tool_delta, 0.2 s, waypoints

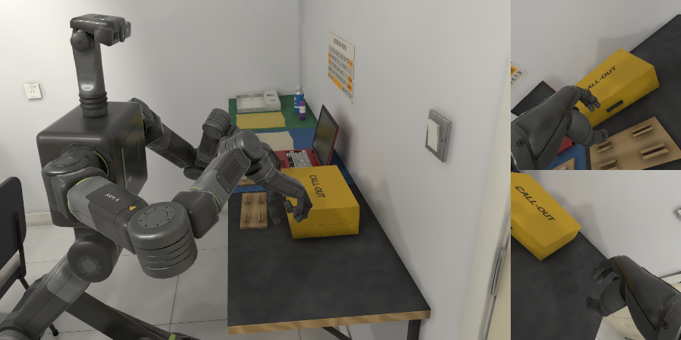R 48 541 907, 0 100 0, 97 0 23, 35, tips 15 22 124, 24 72 125, 6 72 125, -10 40 66, -21 39 60. L -3 583 1235, 16 99 1, -99 16 -5, 45, tips 15 -17 125, 24 -77 125, 6 -77 125, -10 -40 66, -22 -39 59. Base. Camera 713, -2 41 91, 100 5 0

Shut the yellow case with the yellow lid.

done
